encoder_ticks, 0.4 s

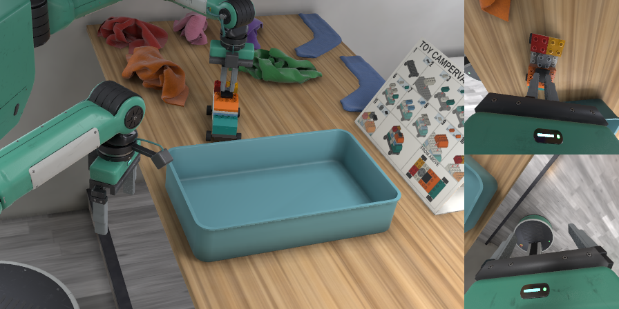R joints 105 48 -88 114 -76 97 -113, 505 -204 226, 0 0 -100, 0 -100 0, 110. L joints 92 75 -87 104 -88 94 -43, 527 467 132, -1 0 -100, 95 30 -1, 13. Torso joints 571. Base. Camera 891 -1080 1025, -17 80 -57, 96 27 10
3240,2597,1044,3349,1186,3157,765,110,3090,2900,1056,3234,1044,3120,1555,13,571,0,0,2048

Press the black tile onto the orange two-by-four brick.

3240,2596,1044,3348,1186,3157,765,110,3070,2901,1049,3234,1033,3095,1554,13,571,0,0,2048
